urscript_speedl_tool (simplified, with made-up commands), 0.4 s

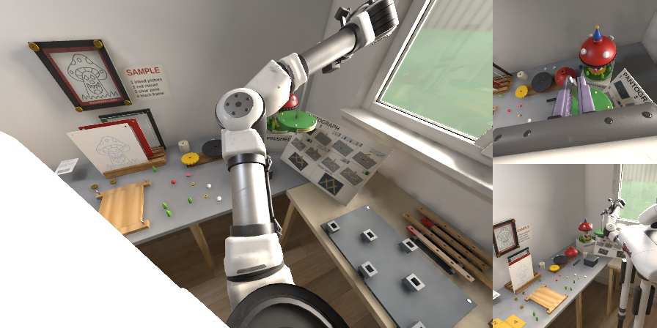R 211 146 638, -31 57 76, 93 1 37, 10. Base. Head 32 43. Camera 1416, 0 68 73, 100 0 0

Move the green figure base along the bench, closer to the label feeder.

speedl(in_tool([-0.082, -0.206, 0.089, 0.00, 0.00, 0.00]), a=5)
rq_move(255)
set_base([0.000, 0.000, 0.000])
set_head([0.00, 0.00])
